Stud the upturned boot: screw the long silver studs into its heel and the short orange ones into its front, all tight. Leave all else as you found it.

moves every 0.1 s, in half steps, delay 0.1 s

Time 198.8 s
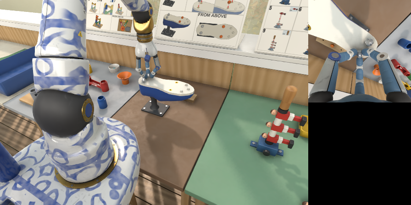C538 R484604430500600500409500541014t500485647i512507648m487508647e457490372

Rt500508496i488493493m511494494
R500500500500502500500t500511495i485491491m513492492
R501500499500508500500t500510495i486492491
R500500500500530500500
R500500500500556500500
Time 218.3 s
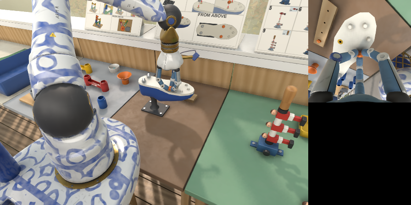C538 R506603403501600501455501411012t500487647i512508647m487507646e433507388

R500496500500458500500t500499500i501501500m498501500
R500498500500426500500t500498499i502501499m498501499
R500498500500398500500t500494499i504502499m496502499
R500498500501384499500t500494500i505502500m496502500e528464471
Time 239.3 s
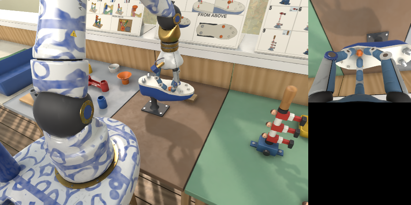C538 R505603404500600500441500580025t500479646i517510647m482510646e462486362

R500500500500382497500
R500504500499386499500
R500504500500406500500
R500504500500430500500t500502500i498498500m502499500
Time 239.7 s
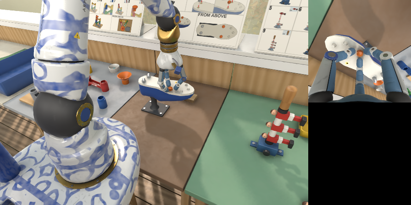C538 R505604404500600500401500512025t500479646i517510647m482510646e465485360

R499502499500458500500t500504500i496497500m504498500
R500502500500484500500i496497500
R501500499500496500500t500504500i495498500m504498500
Rt500504500i499500499m504498500
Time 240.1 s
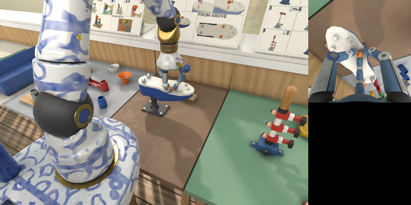C538 R505604404500600500400500492018t500484646i515509648m486509646e466485359

Rt500504500i500500499m504497500
Rt500499500i497498499m500499500
Rt500504497i489493495m507495496
R500502500500502500500t500510494i482490490m513492491
R501502501500508500500t500514493i478488487m518489488
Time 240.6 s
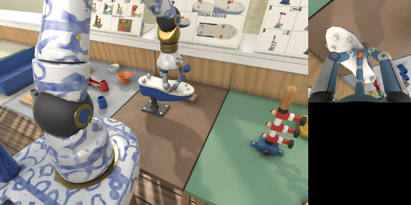C538 R505604403500600500400500493014t500485646i515508647m488507646e466485359

R501502501500528500500
R501500501500554500500
R500500503501580499500
R500502500501600499500i482492490e479502516
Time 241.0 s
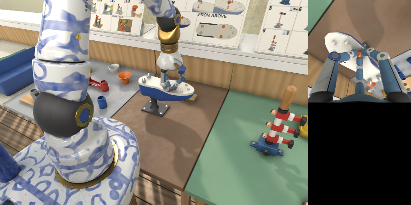C538 R505604403500600499405501530011t500487645i512505646m489507646e465485360

R501500501501610501500i482493490
R500500503501610501500
R501500501500610500500
R501500501499610501500
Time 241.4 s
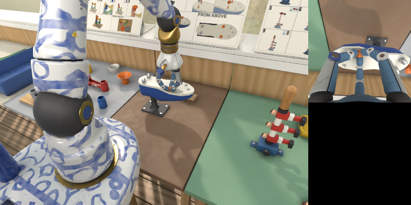C538 R505604403500600500456500590011t500487645i512505646m489507646e461486364

R501500501499610501500e476508521
R501500501500610500500t500513493i481494490m516488489
R500500500500610500500
R500500500500612500500
